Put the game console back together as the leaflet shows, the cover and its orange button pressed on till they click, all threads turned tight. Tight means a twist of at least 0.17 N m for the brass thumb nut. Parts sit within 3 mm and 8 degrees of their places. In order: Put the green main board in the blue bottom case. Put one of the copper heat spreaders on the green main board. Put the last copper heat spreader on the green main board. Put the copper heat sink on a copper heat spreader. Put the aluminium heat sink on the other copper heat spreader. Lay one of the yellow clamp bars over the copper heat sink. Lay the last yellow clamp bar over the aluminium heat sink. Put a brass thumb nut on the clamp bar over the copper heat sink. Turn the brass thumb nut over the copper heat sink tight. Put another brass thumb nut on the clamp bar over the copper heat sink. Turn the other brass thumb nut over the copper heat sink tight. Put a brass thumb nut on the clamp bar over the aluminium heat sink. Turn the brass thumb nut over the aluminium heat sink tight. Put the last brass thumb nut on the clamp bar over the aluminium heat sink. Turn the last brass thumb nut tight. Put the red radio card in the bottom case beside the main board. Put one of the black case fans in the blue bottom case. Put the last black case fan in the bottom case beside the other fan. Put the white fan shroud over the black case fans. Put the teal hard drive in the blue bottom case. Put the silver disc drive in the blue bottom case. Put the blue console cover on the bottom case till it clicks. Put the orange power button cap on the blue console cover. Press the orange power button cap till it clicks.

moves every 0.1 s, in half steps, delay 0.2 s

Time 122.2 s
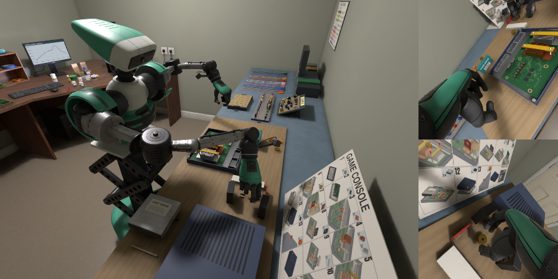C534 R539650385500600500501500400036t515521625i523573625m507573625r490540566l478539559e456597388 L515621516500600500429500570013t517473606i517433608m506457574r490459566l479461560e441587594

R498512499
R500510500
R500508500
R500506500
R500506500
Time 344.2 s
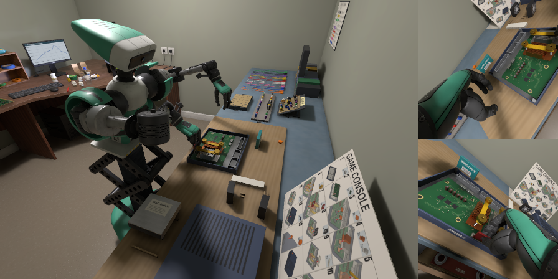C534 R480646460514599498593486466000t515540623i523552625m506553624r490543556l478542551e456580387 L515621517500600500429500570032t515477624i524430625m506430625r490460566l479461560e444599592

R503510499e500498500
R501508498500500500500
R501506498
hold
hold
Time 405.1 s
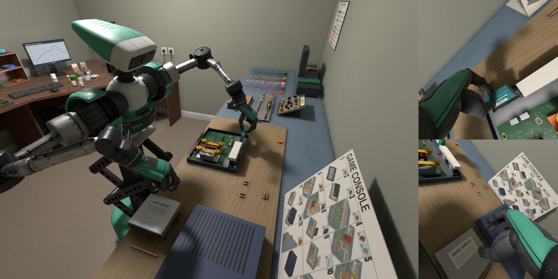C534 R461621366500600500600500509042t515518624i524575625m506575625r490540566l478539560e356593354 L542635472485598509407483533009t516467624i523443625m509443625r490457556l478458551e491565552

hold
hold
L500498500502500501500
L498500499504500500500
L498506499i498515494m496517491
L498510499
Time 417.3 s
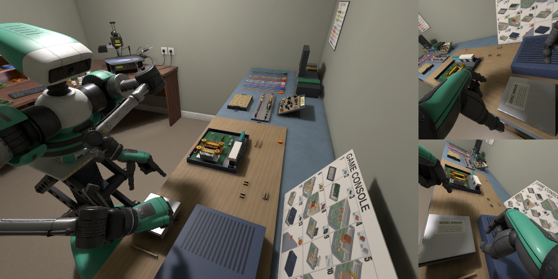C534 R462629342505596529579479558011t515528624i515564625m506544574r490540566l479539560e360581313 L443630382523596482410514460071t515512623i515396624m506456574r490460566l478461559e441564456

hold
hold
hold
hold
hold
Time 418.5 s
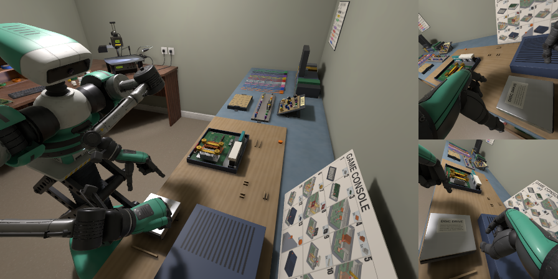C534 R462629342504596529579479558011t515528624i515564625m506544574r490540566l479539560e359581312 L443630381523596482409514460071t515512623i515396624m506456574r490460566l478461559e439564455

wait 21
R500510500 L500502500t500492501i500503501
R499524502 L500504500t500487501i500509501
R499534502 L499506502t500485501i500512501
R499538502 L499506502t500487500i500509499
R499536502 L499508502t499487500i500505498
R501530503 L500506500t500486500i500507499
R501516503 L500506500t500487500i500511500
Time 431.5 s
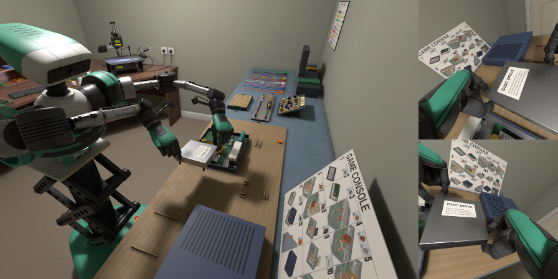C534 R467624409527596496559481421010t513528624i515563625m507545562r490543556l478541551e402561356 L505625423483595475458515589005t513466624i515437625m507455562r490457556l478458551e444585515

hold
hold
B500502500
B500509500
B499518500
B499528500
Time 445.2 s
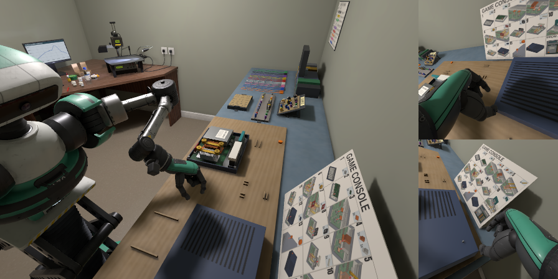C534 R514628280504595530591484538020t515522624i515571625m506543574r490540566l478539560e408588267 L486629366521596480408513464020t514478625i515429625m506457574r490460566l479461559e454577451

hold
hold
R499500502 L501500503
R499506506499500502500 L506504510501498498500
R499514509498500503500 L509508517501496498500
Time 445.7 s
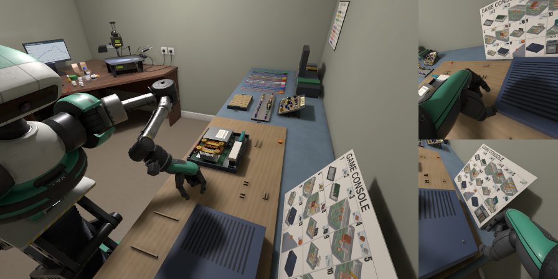C534 R514629280504595530591484538020t515522624i515571625m506543574r490540566l478539560e408588267 L486629366521596480408513464020t514478625i515429625m506457574r490460566l479461559e454577451

R501512510 L508508514
hold
R500498500
L498498499
hold
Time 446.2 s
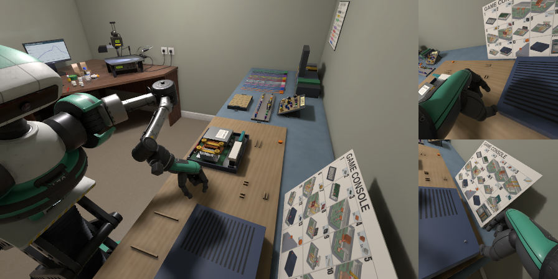C534 R514631282502596529591486539020t515522624i515571625m506543574r490540566l478539560e409588267 L487631369522596481408514462020t514478625i515429625m506457574r490460566l479461559e453578453

hold
hold
R498498499 L499498497
hold
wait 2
R494508499 L497510501
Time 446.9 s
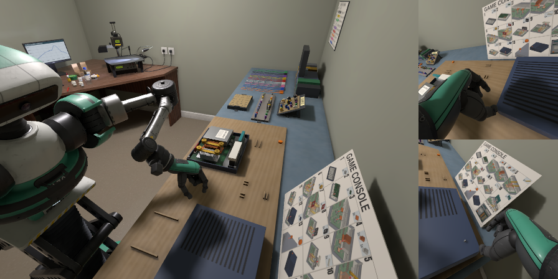C534 R514631281502596529591486539020t515522624i515571625m506543574r490540566l478539560e409588267 L487631368522596481408514462020t514478625i515429625m506457574r490460566l479461559e453578452

R488518497 L497522501
R489532496502502501500 L498536499
R495542497 L498542499
R499548502 L500546500
R499548502 L502546501e505512491
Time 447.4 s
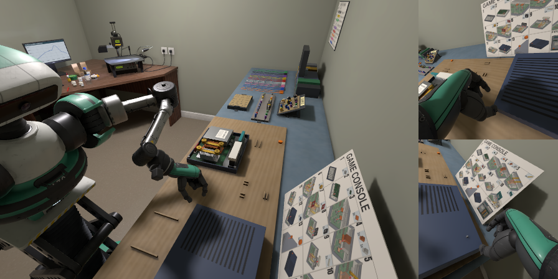C534 R512634281503596529591486538020t515522624i515571625m506543574r490540566l478539560e407590265 L487635368522596481408514462020t514478625i515429625m506457574r490460566l479461559e454580452

R500546500 L500546500
R500544500 L500542500
R500536500 L500536500
R497528501 L500528500
R497514505 L500514496
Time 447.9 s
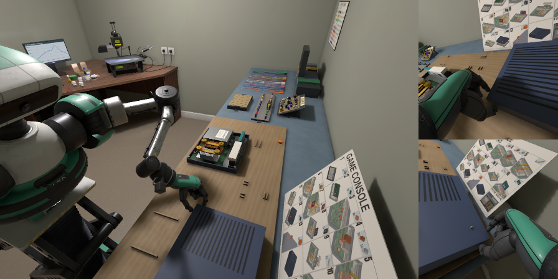C534 R512647281502595530592486538020t515522624i515571625m506543574r490540566l478539560e407596266 L487648368522596481408514462020t514478625i515429625m506457574r490460566l479461559e455584450

R495506509 L501504491
R496500507 L502498492
hold
Rt501500500
Lt501500500
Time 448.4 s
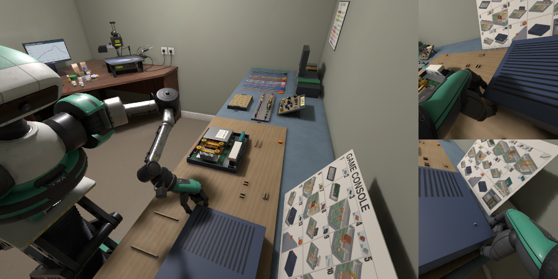C534 R511650282502596529592486538020t514522624i515572625m506543574r490540566l478539560e407598266 L487651367522596481409514462020t514478625i515428625m506457574r490460566l479461559e456586448

Rt501503500i500497500 L499498497t501496499i501503500
R498500508t501510498i501491498m500500498r500500498l501500498 L501498494t501489498i501509499m500500498r500500499l500500499
R497500510t502516496i502485496m500500497r500500497 L502498489t502483496i502515496m500500497r500500497l500500497
R497500512t503517496i503483496m500500497r500500497l501500497 L502498489t503482495i503518495m500500497
R496500514m500500497r500500497 L502498489t503484496m500500497r500500497l501500497
R497500517m500500497r500500497l501500498 L502498489t504485496i503517496m500500497r500500497
Rm500500497r500500497l501500498 L503496488m500500497l501499498
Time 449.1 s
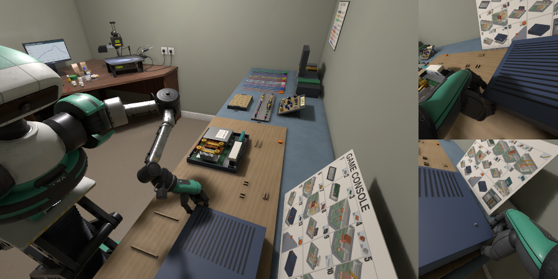C534 R511650282503596529592486537017t513525624i514570625m506544572r490540564l479539557e406598265 L488651366522596482409514462016t513474624i514429625m506457571r490460563l479461557e457586447

Rt505516496m500500497r500500497l500500498 Lm500500497r500500497l500500498
R499500518
Rm500500497r500501497l500500498 Lt505486497m500500497r500499497l500500498
hold
Ri503484496m500500497r500501498l500501498 L503498488
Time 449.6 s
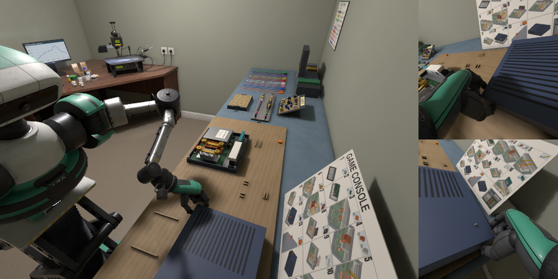C534 R511650282503596529592486536017t512524624i514570625m507544567r490540559l479540554e406598264 L488651366522596482409514461016t512474624i514428625m506457566r490460559l479461554e457586447

R498500520 Lt506485497m500499498r499499499l500499499
Lt504484496
Rt504516496m500501499r499501499l500501499
R499500518 Lm500499499r500499499l500499499
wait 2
R498490520 L500488488
R498478520 L502476489
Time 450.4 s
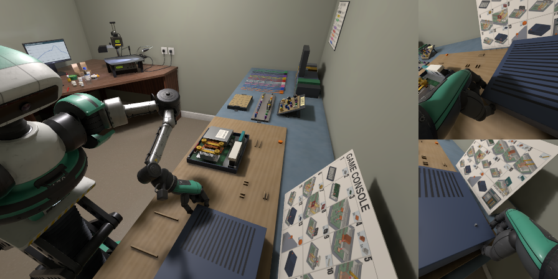C534 R511650282503596529592486536018t512524624i514570625m507545563r490542556l478541551e406598264 L488651366522596482409514461017t512474624i514428625m506455562r490458556l478458551e457586447

R497464521503498499500 L503462490
R493456524501500498500 L508454495498508499500
R479452527500510500500 L520450505498518499500
R464454530502520501500 L537452515498528499500
R454460538502526501500e443454450 L548458521498532499500e462484561
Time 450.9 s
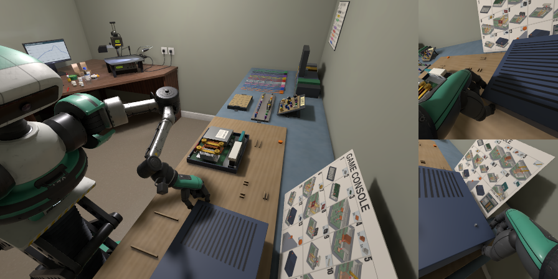C534 R511645282504596528593486535018t512524624i514570625m507545563r490542556l478541551e404596262 L489645366522596482409514462017t511473624i514428625m506455562r490458556l478458551e456584449

R455470545502526501500e450450463 L550466522498534496500e461488558
R455480548503526499500e458452473 L550476522497534498500
R459486550503524499500e469458482 L546484520498532499500
R474490540503514499500e480472491 L528488507498524499500
L509492496
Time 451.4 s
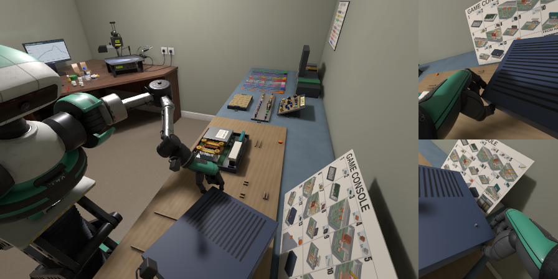C534 R500637288511596526599486509018t512524624i514570625m507545563r490542556l478541551e390584251 L502637375516596477402514487017t511473624i514428625m506455562r490458556l478458551e447581463

hold
hold
R481494533502508501500 L511494497500516500500
R462492549502520501500 L531492507500528500500
R454492561503526499500 L542490511498534499500
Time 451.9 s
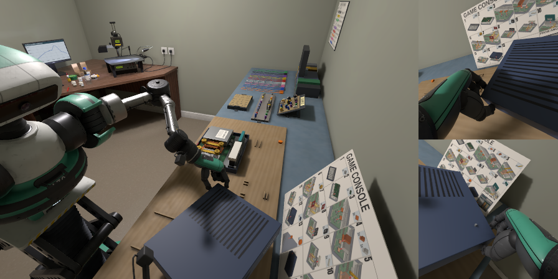C534 R497636290513596526599486503018t512524624i514570625m507545563r490542556l478541551e388581250 L505636376515596476401514494017t511473624i514428625m506455562r490458556l478458551e444582467

R456492562503526499500 L543492507498534499500
R461494563503526499500 L543494502498534499500
R463494562501526498500e509492505 L542496499498536499500
R464494565501526498500e521490512 L540496498498536499500
R465492567501526498500 L539494497498534499500
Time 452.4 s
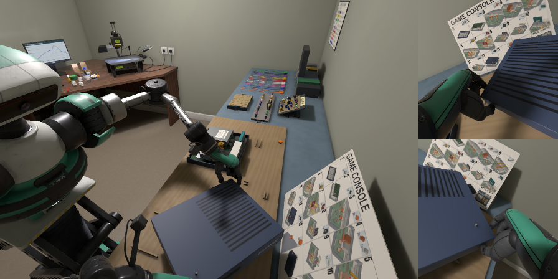C534 R486636301518596522596487477018t512524624i514570625m507545563r490542556l478541551e383578248 L517636382508596474403513519017t511473624i514428625m506455562r490458556l478458551e441582469

R466492570501526498500 L538494495498534499500
R468494567501524498500 L535494493497532498500
R481494547502514501500 L518496490497522498500
hold
R502494513501498498500 L492494486
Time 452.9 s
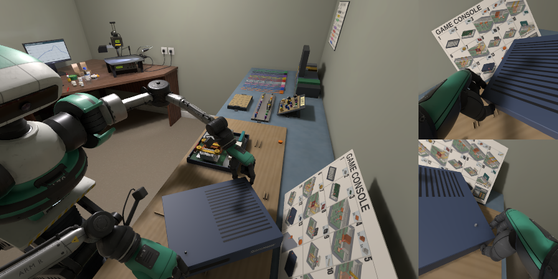C534 R477636314524596517587487453018t512524624i514570625m507545563r490542556l478541551e389576251 L528636384501596472411514544017t511473624i514428625m506455562r490458556l478458551e444582466

R503494511
hold
R503494515501498498500 L494498487500506500500
R492494537501508498500 L510500487499516502500
R483494560500520500500e553490540 L524500486499528502500
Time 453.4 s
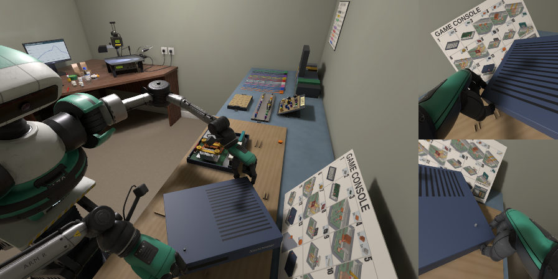C534 R477635314523596516587487452018t512524624i514570625m507545563r490542556l478541551e391576252 L529635384501596472412514545017t511473624i514428625m506455562r490458556l478458551e445583466

R479494576500526500500e567486556 L532500489497532501500
R479494583501528498500e573490569 L531498491498534499500
R480494586501528498500 L527498493500534500500
R481494587501526498500 L524496495499534502500
R490494580501520498500 L517496503497526501500
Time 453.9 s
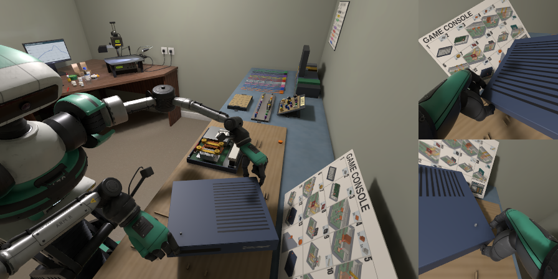C534 R471635329526596511574487434018t512524624i514570625m507545563r490542556l478541551e403574262 L537636384495596472424514563017t511473624i514428625m506455562r490458556l478458551e450585459

R498494571501512498500 L509498512497518501500t507485496r500499500
R504494556501506498500e531500553 L501498517500512500500
R506494541e520498537 L496498514
R507494523e509496519 L492498505
hold
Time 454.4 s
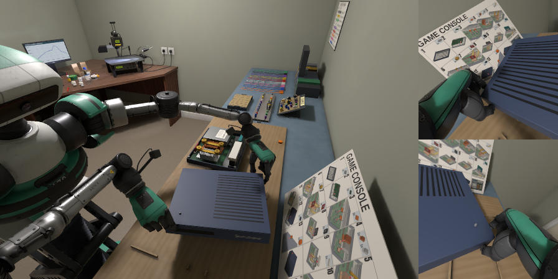C534 R468635345527596506564487424018t513524624i514570625m507545563r490542556l478541551e416576279 L543635389491596473435515574017t511473624i514428625m506455562r490457556l478458551e455589451

hold
hold
B499501499
B498504494
B495510488
B492515482
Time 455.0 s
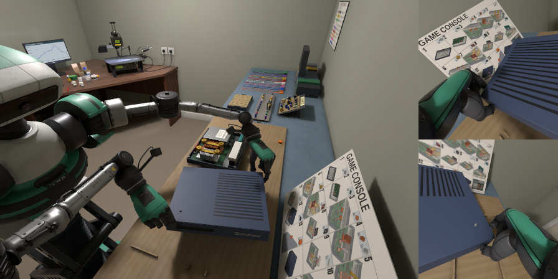C534 R468635346527596506563487424018t513524624i514570625m507545563r490542556l478541551e417576282 L543636390491596473435515574017t511473624i514428625m506455562r490457556l478458551e455589451

B489520475
B488525469
B486531464
B483535459
B481538454
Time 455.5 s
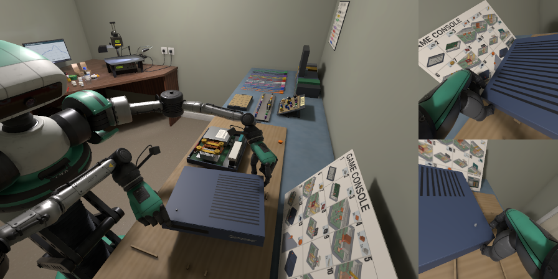C534 R464635348528596504557487419018t513524624i514570625m507545563r490542556l478541551e409576287 L543635385489596474441515580017t511473624i514428625m506455562r490457556l478458551e460589453

B480541450
B479544447
B478547444
B478548442
B477549441
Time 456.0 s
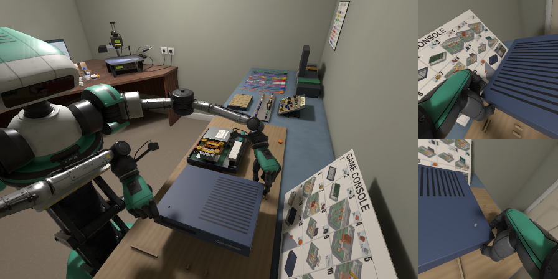C534 R457635352528596499541487410018t513524624i514570625m507545563r490542556l478541551e393576302 L541635376484596477456515589017t511473624i514428625m506455562r490457556l478458551e471589457

B477550441
B477550441
B477549442
B478547443
B479545446
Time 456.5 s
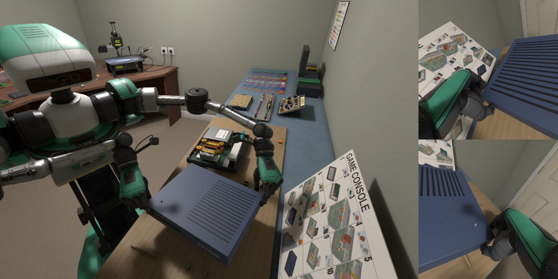C534 R450635360527596493521487403018t513524624i514570625m507545563r490542556l478541551e377576324 L537635365480596480476515596017t511473624i514428625m506455562r490457556l478458551e486589459

B480542449
B481539453
B483535457
B485531463
B487527468
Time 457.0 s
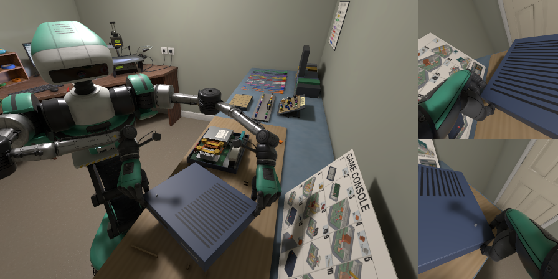C534 R446635367526596489504487401018t513524624i514570625m507545563r490542556l478541551e366576346 L533636357477596484493515599017t511473624i514428625m506455562r490457556l478458551e499589458

B489522474
B491516480
Lt508485497 B494511486
B497506493
hold
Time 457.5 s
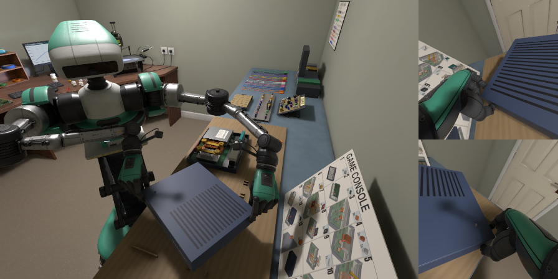C534 R444635372524596486493487401018t513524624i514570625m507545563r490542556l478541551e362576360 L529636352475596487504515599017t511473624i514428625m506455562r490457556l478458551e507589456

hold
hold
hold
R509496501 L486498504
R507500500499494497500 L486502512501500503500
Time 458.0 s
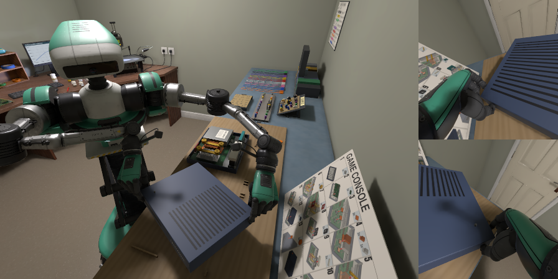C534 R444635372524596486492487401018t513524624i514570625m507545563r490542556l478541551e362576362 L528636351475596487505514599017t511473624i514428625m506455562r490457556l478458551e508589456

R505506499499488497500 L486508524501494503500
R503510495499484497500 L486512536499490502500
R503512495499482497500 L487514546499486502500
R504512493499480497500 L487516550501484503500
R505512491499478497500 L485516549501484503500
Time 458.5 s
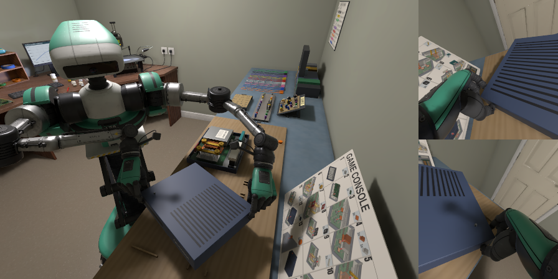C534 R443638371525596487499487401018t512524624i514570625m507545563r490542556l478541551e360576361 L529638357476596485498515599017t511473624i514428625m506455562r490457556l478458551e509589463

R506512490499478497500 L483516548501486503500
R509514493499478497500 L481518547501486503500
R508518498499484497500 L481522535499490502500
R510520503499490497500 L481526524499496502500
R510520506e509504501 L482524510501500503500
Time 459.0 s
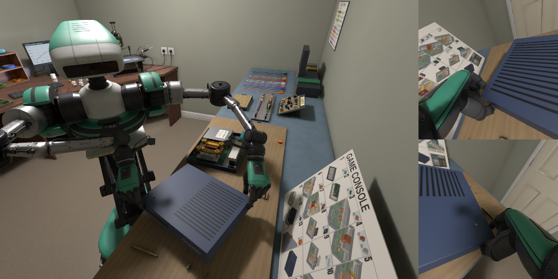C534 R442643369527596491515487402018t512524624i514570625m507545563r490542556l478541551e353578359 L529642370479596482482515597017t511473624i514428625m506455562r490457556l478458551e511589480

R511516504 L483520501
R511510502 L483514497
R511506502 L481510496t505485496e499494497
R511504502 L480508498
R511502502 L482506499
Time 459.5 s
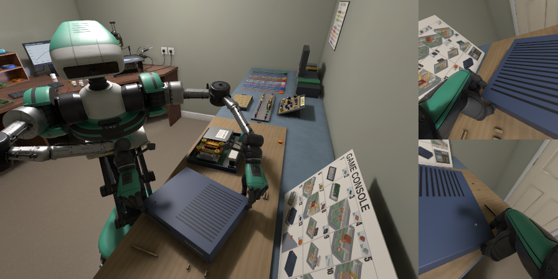C534 R442648370527596492517487402018t512524624i514570625m507545563r490542556l478541551e353580358 L529648372479596481480515597017t511473624i514428625m506455562r490457556l478458551e511590484

hold
hold
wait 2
R510496503 L480502498
R508500502501496498500 L480506498
R509502501 L480508498
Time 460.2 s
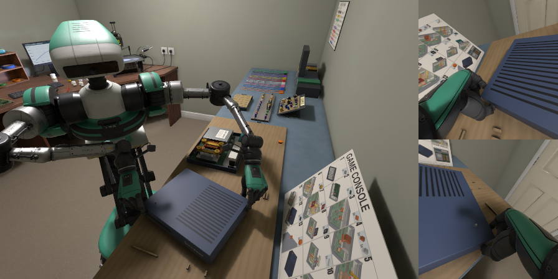C534 R442649370527596492517487402018t512524624i514570625m507545563r490542556l478541551e353581359 L529649372479596481480514597017t510473624i514428625m506455562r490457556l478458551e511589483

R511500502 L481504496
R511498502
hold
hold
R508498502t502508499i501492499 L486502496t503493498i502510498
R504498500t499500500i500499500 L488502497t500501500i500501500
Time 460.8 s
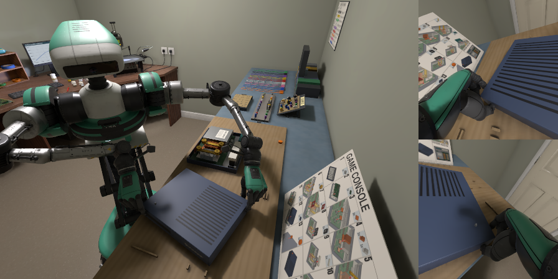C534 R442650370527596493518488402018t512524624i514570625m507545563r490542556l478541551e353581358 L529651372479596481480514597017t510473624i514427625m506455562r490457556l478458551e511590483

R497498501t500499500i500501500 L495502497i500499500
R493498500t500499500i500501500 L502502497t500501500i500499500
R493492500 L503496499t500501500i500499500
R496484500 L502482501
R497458501t501499500m500499504r500499502l501499502 L502454501t501501500
